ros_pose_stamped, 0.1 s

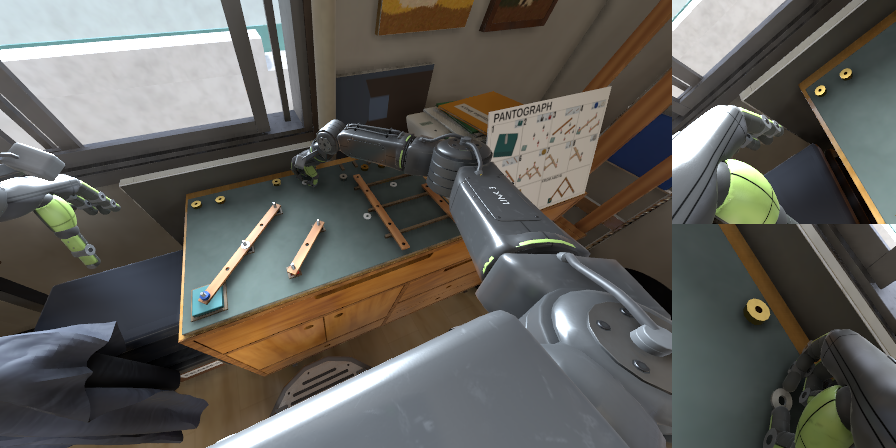R 660 -142 8, 0 0 -100, 87 50 0, 7, tips 18 31 106, 18 62 108, 6 44 70, -10 40 62, -21 39 57. L 440 251 206, 0 0 -100, -100 0 0, 96, tips 15 12 123, 21 -106 124, 4 -106 125, -13 -107 122, -28 -104 102. Base. Head -21 51. Camera 94 -27 500, 58 -23 -78, -36 -93 0
right_pose: {position: {x: 0.6602, y: -0.1423, z: 0.0082}, orientation: {x: 0.502, y: 0.865, z: 0.002, w: 0.000}}
right_gripper: {position: 0.0070}
right_thumb: {thumb_x: 0.0177, thumb_y: 0.0310, thumb_z: 0.1063}
right_index: {index_x: 0.0178, index_y: 0.0620, index_z: 0.1077}
right_middle: {middle_x: 0.0064, middle_y: 0.0438, middle_z: 0.0697}
right_ring: {ring_x: -0.0100, ring_y: 0.0402, ring_z: 0.0622}
right_little: {little_x: -0.0207, little_y: 0.0394, little_z: 0.0565}
left_pose: {position: {x: 0.4398, y: 0.2511, z: 0.2063}, orientation: {x: 0.707, y: -0.708, z: 0.000, w: 0.001}}
left_gripper: {position: 0.0960}
left_thumb: {thumb_x: 0.0150, thumb_y: 0.0120, thumb_z: 0.1231}
left_index: {index_x: 0.0211, index_y: -0.1056, index_z: 0.1242}
left_middle: {middle_x: 0.0040, middle_y: -0.1062, middle_z: 0.1253}
left_ring: {ring_x: -0.0126, ring_y: -0.1069, ring_z: 0.1215}
left_little: {little_x: -0.0281, little_y: -0.1044, little_z: 0.1022}
base: {forward: 0.0000, left: 0.0000, turn_left: 0.000}
head: {pan: -0.372, tilt: 0.890}

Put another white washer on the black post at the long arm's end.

right_pose: {position: {x: 0.6603, y: -0.1422, z: 0.0075}, orientation: {x: 0.502, y: 0.865, z: 0.002, w: 0.001}}
right_gripper: {position: 0.0000}
right_thumb: {thumb_x: 0.0176, thumb_y: 0.0333, thumb_z: 0.1047}
right_index: {index_x: 0.0181, index_y: 0.0573, index_z: 0.1057}
right_middle: {middle_x: 0.0064, middle_y: 0.0438, middle_z: 0.0667}
right_ring: {ring_x: -0.0100, ring_y: 0.0402, ring_z: 0.0592}
right_little: {little_x: -0.0207, little_y: 0.0394, little_z: 0.0551}
left_pose: {position: {x: 0.4400, y: 0.2512, z: 0.2062}, orientation: {x: 0.707, y: -0.708, z: 0.000, w: 0.001}}
head: {pan: -0.370, tilt: 0.891}
